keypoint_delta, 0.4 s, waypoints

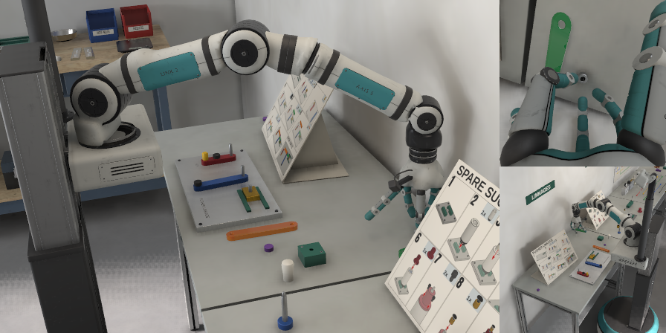R 343 751 1275, 0 100 1, 25 -1 97, 35, tips 0 -25 146, 113 -37 129, 15 21 147, -15 21 147, -113 -36 129. Base. Camera 803, -3 42 91, 100 7 0

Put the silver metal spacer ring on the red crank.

R500533501502501511496501490t500507500i500501501m496494500r504494500l501500501 B500500500
